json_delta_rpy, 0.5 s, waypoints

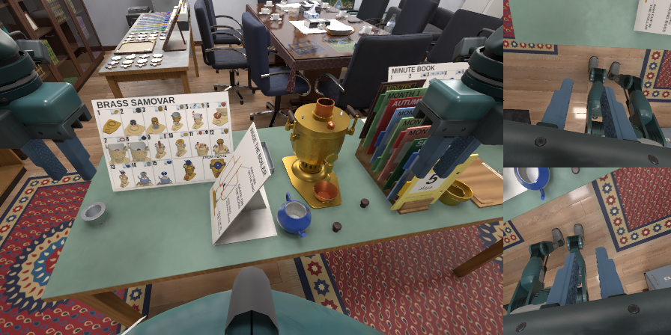R 343 -259 381, 0 0 -100, 1 -100 0, 22. L 340 258 378, 1 0 -100, 0 -100 0, 33. Base. Head 0 45. Camera 111 0 611, 71 0 -70, 0 -100 0

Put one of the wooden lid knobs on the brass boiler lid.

{"right": {"position": {"x": -0.3, "y": -0.3, "z": 0.1}}, "left": {"position": {"x": -0.4, "y": 0.6, "z": 0.0}, "rotation": {"roll": -0.1, "pitch": 0.0, "yaw": -0.1}}, "base": {"forward": 1.4, "left": -7.1, "turn_left": -0.2}, "head": {"pan": 0.1, "tilt": 0.0}}
